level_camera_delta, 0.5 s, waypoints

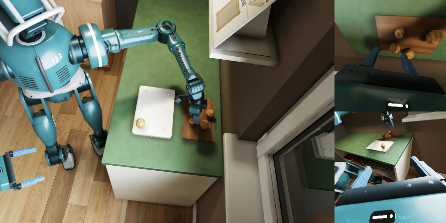R -376 928 311, 84 32 44, 48 -2 -88, 110. L 263 1032 613, 27 96 -11, 28 3 96, 62. Base. Camera 1165, 9 85 52, 99 -11 0

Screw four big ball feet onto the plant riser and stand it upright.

R500500500 L552531506506469526500 B500500500
